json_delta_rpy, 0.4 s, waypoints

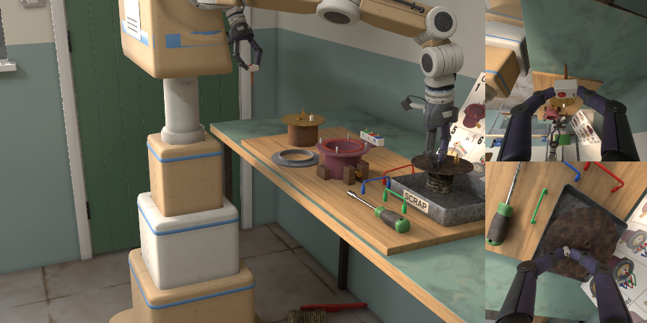R 429 -590 137, 13 8 -99, 89 43 15, 4, tips 0 -9 145, 0 11 146. L 331 268 219, 13 -46 -88, 97 26 0, 31, tips 0 24 146, 0 -23 146. Base. Camera -440 -1599 591, 34 88 -34, 93 -37 -1

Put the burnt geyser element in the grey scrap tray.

{"right": {"position": {"x": 1.4, "y": 0.7, "z": -26.1}, "rotation": {"roll": 0.0, "pitch": -0.2, "yaw": 0.2}, "grip": 0.00, "thumb": {"thumb_x": 0.0, "thumb_y": 20.6, "thumb_z": -10.4}, "index": {"index_x": 0.0, "index_y": -36.4, "index_z": -24.9}}, "left": {"position": {"x": 0.4, "y": 0.2, "z": -0.1}, "rotation": {"roll": -0.1, "pitch": 0.0, "yaw": 0.0}, "grip": 0.12, "thumb": {"thumb_x": 0.0, "thumb_y": -11.8, "thumb_z": -3.8}, "index": {"index_x": 0.0, "index_y": 16.0, "index_z": -5.5}}}
